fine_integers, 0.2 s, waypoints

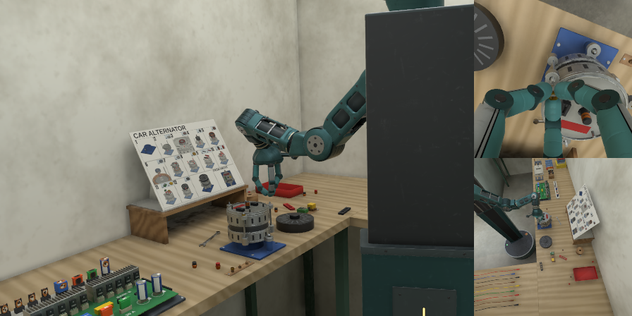R 352 404 176, 0 0 -100, -81 59 0, 5, tips 0 -10 152, 9 5 152, -10 6 152. Base. Camera -1073 107 552, 95 26 -18, 26 -96 -6
35226,40361,17599,-14243,27993,32,503,0,-1016,15246,933,539,15220,-997,576,15218,0,0,0

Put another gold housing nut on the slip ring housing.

35226,40361,15399,-14263,27991,18,0,0,-120,14742,-167,-103,14562,-20,-40,14657,16,0,12
